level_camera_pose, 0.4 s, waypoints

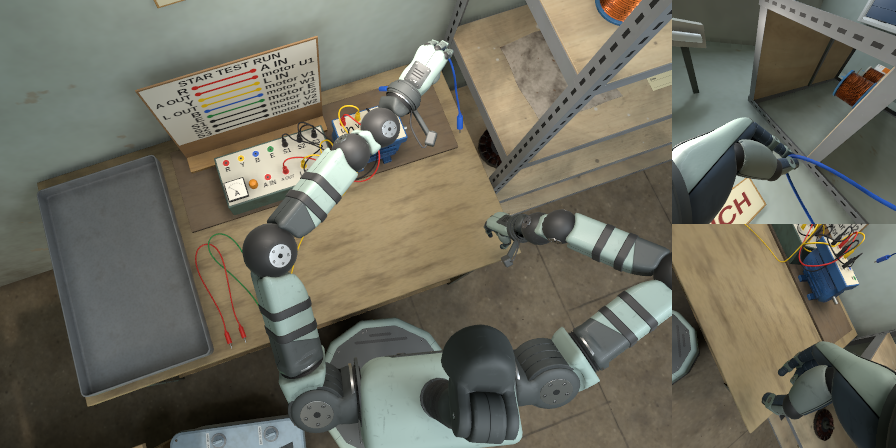R 398 1295 275, 19 94 -27, -57 33 75, 17, tips 12 19 104, 12 60 105, 5 36 63, -8 34 56. L 207 884 545, 52 51 68, -29 86 -42, 0, tips 12 -35 104, 14 -42 105, 6 -38 53, -8 -37 47. Base. Camera 2268, 0 97 24, 100 0 0
R599824319519594473443533575017t500500500i500500500m500500500r500500500 L552721386552551568471586458000t500500500i500500500m500500500r500500500 B500500500

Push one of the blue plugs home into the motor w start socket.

R600824319519594473443533575018 L550732351573544552465590473000t503485494i503514494
